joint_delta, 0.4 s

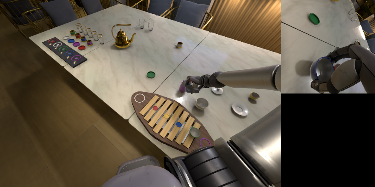R joints 165 51 -29 109 -32 -4 -26, 438 -411 150, 0 -1 -100, 100 0 0, 46, tips 14 9 104, 18 68 105, 4 67 106, -8 34 55. Torso joints 763. Base. Head -15 55. Camera 121 -21 675, 55 -15 -82, -26 -97 0

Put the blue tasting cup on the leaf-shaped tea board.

R506496496506501500501485t500510499i500495500m499496500r500500500 B459534497
